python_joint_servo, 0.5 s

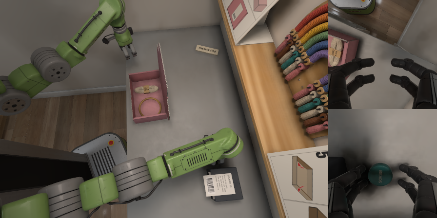R joints 8 38 29 22 32 -103 -47, 668 -281 16, 5 -1 -100, 32 95 0, 70, tips 19 -43 146, 18 43 147, -18 43 146, -18 -42 147. L joints 16 0 79 29 52 -137 -54, 538 329 118, 0 0 -100, 0 100 0, 30, tips 19 23 130, 18 -23 130, -18 -23 130, -18 23 131. Torso joints 653. Base. Camera 450 -261 799, 14 32 -94, 88 -47 -2
right.servo_j([0.140, 0.665, 0.502, 0.376, 0.552, -1.789, -0.823])
right.gripper.move(0.070)
right.move_thumb(0.019, -0.043, 0.146)
right.move_index(0.018, 0.043, 0.147)
right.move_middle(-0.018, 0.043, 0.146)
right.move_ring(-0.018, -0.042, 0.147)
left.servo_j([0.282, -0.003, 1.379, 0.504, 0.912, -2.397, -0.948])
left.gripper.move(0.030)
left.move_thumb(0.019, 0.023, 0.130)
left.move_index(0.018, -0.023, 0.130)
left.move_middle(-0.018, -0.023, 0.130)
left.move_ring(-0.018, 0.023, 0.131)
torso.move(0.653)
base.move(0.000, 0.000, 0.000)

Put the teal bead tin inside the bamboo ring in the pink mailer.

right.servo_j([0.139, 0.663, 0.473, 0.427, 0.562, -1.816, -0.809])
right.gripper.move(0.058)
right.move_thumb(0.019, -0.035, 0.146)
right.move_index(0.018, 0.038, 0.147)
right.move_middle(-0.018, 0.036, 0.146)
right.move_ring(-0.018, -0.035, 0.147)
left.servo_j([0.282, 0.000, 1.384, 0.498, 0.916, -2.403, -0.943])
left.move_index(0.018, -0.022, 0.130)
left.move_middle(-0.018, -0.022, 0.130)
torso.move(0.650)
